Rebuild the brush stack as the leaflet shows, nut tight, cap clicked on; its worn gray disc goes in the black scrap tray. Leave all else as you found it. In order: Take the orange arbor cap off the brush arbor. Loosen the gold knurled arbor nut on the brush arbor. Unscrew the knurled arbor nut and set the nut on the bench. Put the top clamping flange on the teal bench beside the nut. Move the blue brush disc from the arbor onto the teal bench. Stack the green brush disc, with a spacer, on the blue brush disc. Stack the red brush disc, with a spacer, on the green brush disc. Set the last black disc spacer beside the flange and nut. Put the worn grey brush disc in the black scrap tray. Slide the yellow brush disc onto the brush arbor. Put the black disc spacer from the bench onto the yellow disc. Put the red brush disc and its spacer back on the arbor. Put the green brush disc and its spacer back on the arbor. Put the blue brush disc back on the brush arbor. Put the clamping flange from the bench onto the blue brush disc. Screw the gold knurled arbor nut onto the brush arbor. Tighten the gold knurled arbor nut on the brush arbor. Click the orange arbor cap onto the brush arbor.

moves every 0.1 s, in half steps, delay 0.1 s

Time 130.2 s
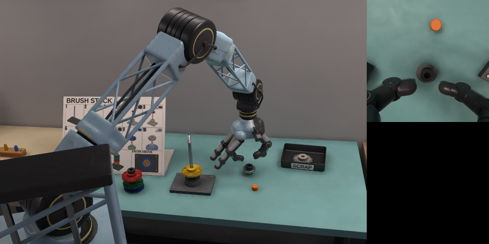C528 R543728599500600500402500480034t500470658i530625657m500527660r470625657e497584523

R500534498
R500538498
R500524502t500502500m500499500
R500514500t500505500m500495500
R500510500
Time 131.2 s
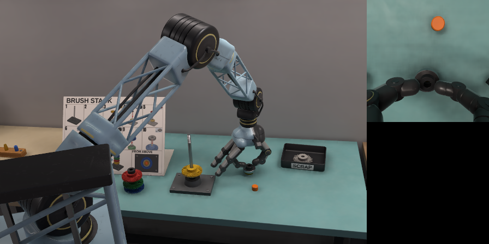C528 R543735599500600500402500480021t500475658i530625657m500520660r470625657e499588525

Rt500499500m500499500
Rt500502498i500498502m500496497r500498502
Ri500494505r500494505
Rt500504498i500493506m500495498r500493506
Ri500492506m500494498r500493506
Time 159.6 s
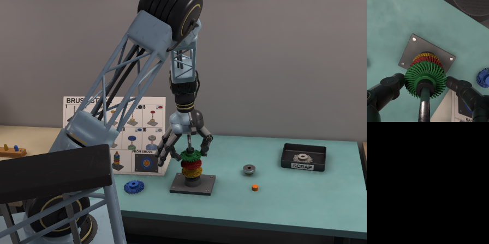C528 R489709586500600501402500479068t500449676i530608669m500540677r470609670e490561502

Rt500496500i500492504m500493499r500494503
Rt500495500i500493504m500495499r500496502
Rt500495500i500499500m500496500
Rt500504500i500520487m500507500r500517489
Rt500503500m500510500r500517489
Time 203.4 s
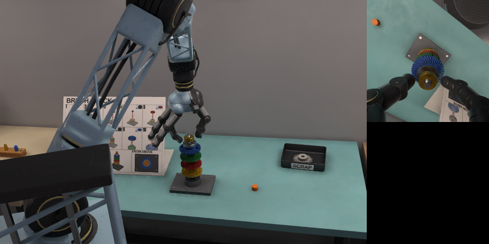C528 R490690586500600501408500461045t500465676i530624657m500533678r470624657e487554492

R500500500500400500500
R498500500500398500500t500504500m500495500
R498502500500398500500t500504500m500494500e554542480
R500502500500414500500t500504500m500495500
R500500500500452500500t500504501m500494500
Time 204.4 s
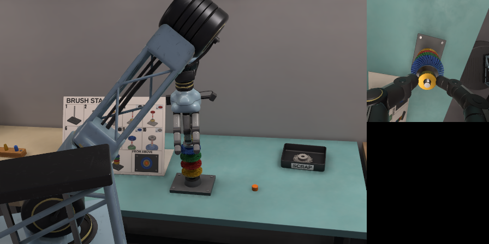C528 R491690586500600501496501400028t500472676i530624657m500523678r470624657e502565486

R500500500500570500500i500492506r500492506
R498498500500596500500t500515495i500492506m500478491r500492506
R500498500500602500500i500492506r500492506
R500498500500602500500i500492505m500478492r500492505
R500498500500602500500i500492505r500492505e454472519
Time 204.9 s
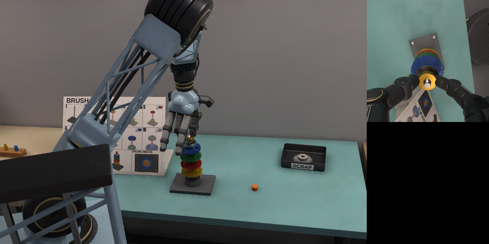C528 R490691586500600501441500419026t500473675i530612667m500522678r470612667e493558489

R500498500500602500500t500514495i500492505r500492505
R502498500500602500500i500492505r500492505
R500498500500602500500
R500498500500602500500
R502498500500602500500
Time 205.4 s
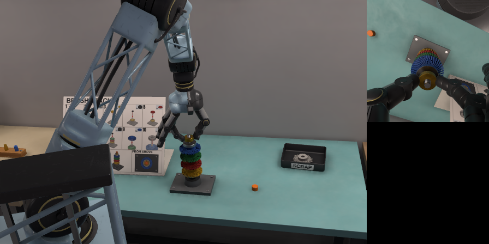C528 R490691586499600501400499497026t500474675i530600674m500523678r470600674e481552494

R502498500500600500500e460484518
R502498498500600498500
R502500498500602498500
R500498498498602500500
R500498498498602500500
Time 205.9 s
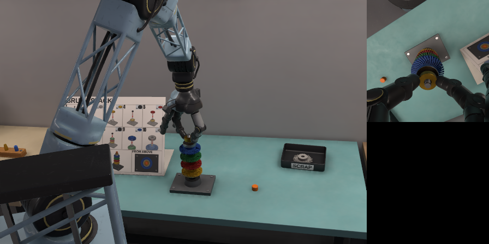C528 R490691586500600501436499577026t500474675i530599675m500523678r470599675e470547499

R502500498500602500500e468492517
R500498498500600498500
R502500498500600500500
R500500498498602500500
R500498498498602500500
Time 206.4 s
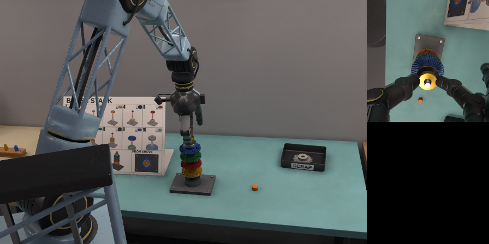C528 R490691586500600501521499598026t500474675i530599675m500523678r470599675e461545504

R500500498498602500500
R499498496500600500500
R499498496500600500500e474496514
R500500498500602500500
R500500498498602500500
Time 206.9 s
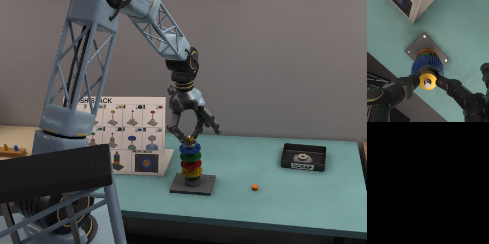C528 R490691586500600501590500544026t500474675i530599675m500523678r470599675e453544509

R500498498498602500500
R500500498500602500500
R500500498500602500500
R498498498500600500500e474502514
R498500498500600500500
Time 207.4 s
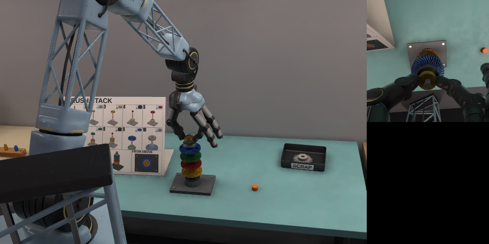C528 R491691586500600500590500456026t500473675i530599675m500522678r470599675e445544514

R500498498500602500500
R498498498500602500500t500512496m500481492
R498500500500602500500t500505499m500492498
R500498500500600500500t500499500m500500501
R500498500500576500500m500501500
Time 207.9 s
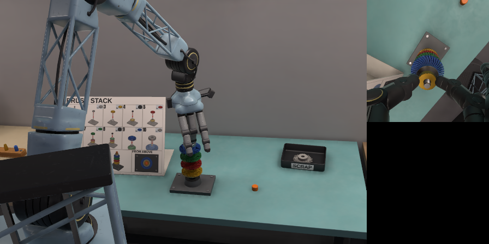C528 R491692586500600500521500402026t500473675i530599675m500522678r470599675e437545518

R500500500500538500500
Rt500499500m500500499
Rt500498499m500501499
Rt500494500i500506497m500507500r500506497
Rt500491500i500514491m500510499r500514491
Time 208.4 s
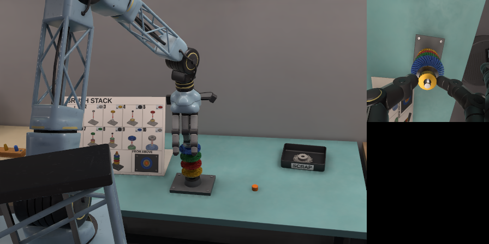C528 R491691586500600500486500401031t500471676i530599675m500525679r470599675e434545520

Rt500494501i500518488m500507500r500514491
Rt500498500i500516488r500513491
R500500500500490500500i500512490r500513490
R500500500500456500500t500501500i500508494r500510492e520496487
R500500500500420500500i500505496r500507494
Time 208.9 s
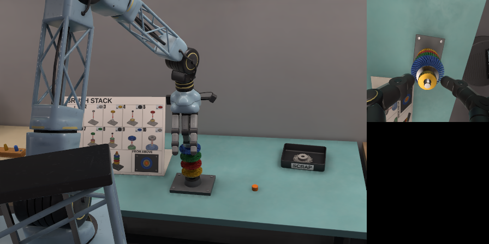C528 R491691586500600500489500401046t500464676i530619661m500533678r470617663e434545520

R502498500500402500500
R500498500500398500500m500499500
R498500500500398500500
R500500498500398500500
R500500498500398500500e535498479
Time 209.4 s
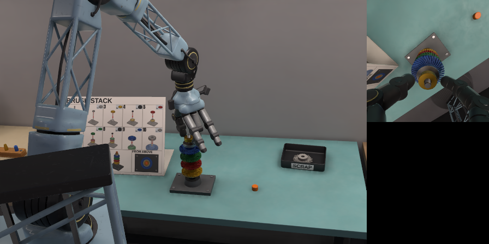C528 R491691586500600500564500424045t500465676i530625657m500533678r470624657e441544516

R500498500500400500500
R500500500500400502500
R500500500500400502500
R500500500500398500500
R500500498500398500500
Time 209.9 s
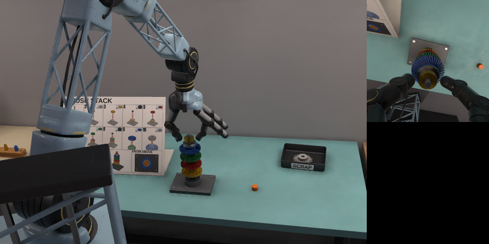C528 R490691586500600500600500503045t500465676i530624657m500533678r470624657e449544511

R500500498500398500500e536502481
R500500500500400500500
R500500500500400500500
R498500500500400500500
R500500500500398500500
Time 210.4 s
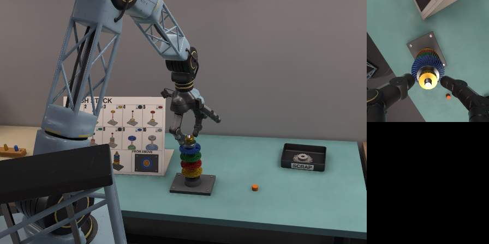C528 R490691586501600500559499581045t500465676i530624657m500533678r470624657e457544506

R502500500500398500500e540508480
R500500498498400500500
R500500498498400500500
R500500500500400502500
R500500500500400502500
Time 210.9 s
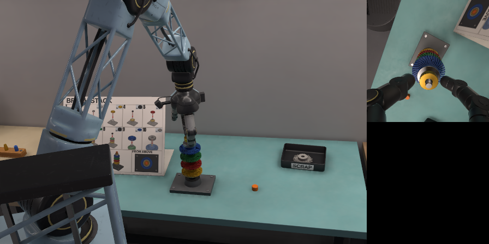C528 R490691586501600500473500596045t500465676i530624657m500533678r470624657e466546502

R502500500500400500500e543512479
R500500500500398500500
R500500500500398500500
R500500500500398500500
R498500500500400500500
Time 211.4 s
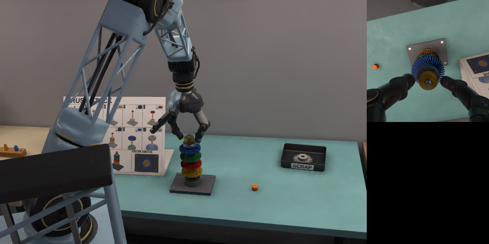C528 R491691586500600501407500538044t500465676i530624657m500533678r470624657e476549497

R500500500500400500500e549524477
R500500500500400500500
R502500500500398500500
R500500502500398500500t500503500m500497500
R500502500500400500500t500505500m500495500
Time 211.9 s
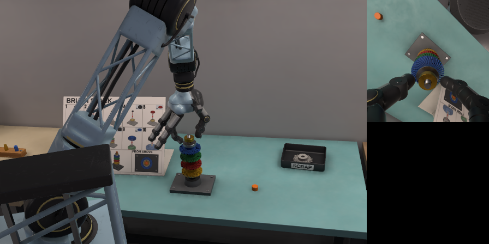C528 R490691586500600501413500451044t500465676i530624657m500533678r470624657e488555491

R500502500500400500500m500495500e554536480
R498500500500400500500t500505500m500495500
R498500500500404500500t500505500m500495500
R500500500500436500500t500505500m500495500
R500500500500472500500t500499500m500495500
